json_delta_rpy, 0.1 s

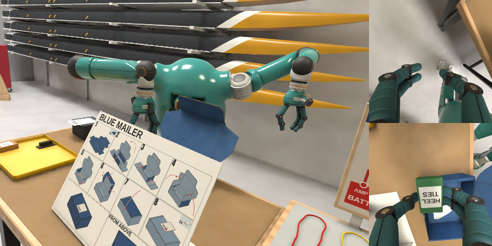R 438 -125 138, 0 0 -100, -78 63 0, 42, tips 0 -30 145, 12 30 146, -12 30 146. L 309 423 209, -1 1 -100, 35 -94 -1, 35, tips 0 27 146, 12 -26 146, -12 -26 147. Base. Camera 1273 106 465, -95 -9 -29, -13 99 10

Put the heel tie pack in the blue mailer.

{"right": {"position": {"x": -2.4, "y": 22.9, "z": -2.9}, "rotation": {"roll": -0.2, "pitch": 0.0, "yaw": 1.0}, "grip": 0.22}}
